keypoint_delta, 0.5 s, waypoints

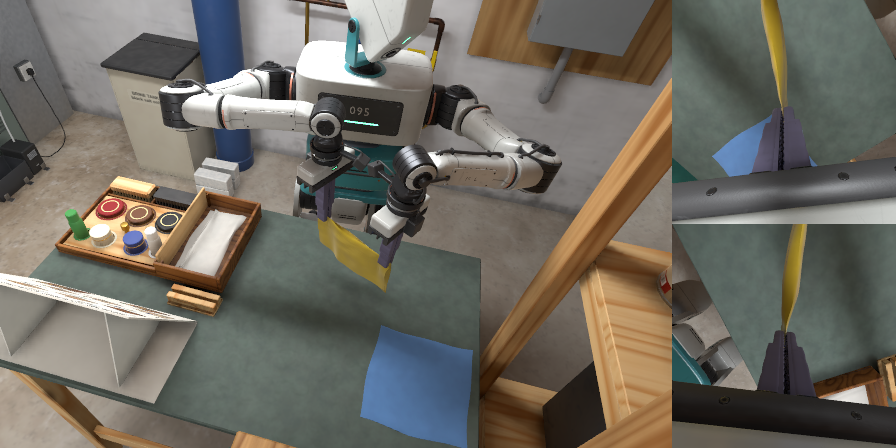R 21 711 701, 2 100 0, -69 1 -73, 3. L 156 711 573, -4 100 2, 69 1 73, 2. Base. Camera 898, 5 73 69, 100 -7 0

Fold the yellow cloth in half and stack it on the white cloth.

R499500501503500502496500496 L498500500504500503498500497 B500500352
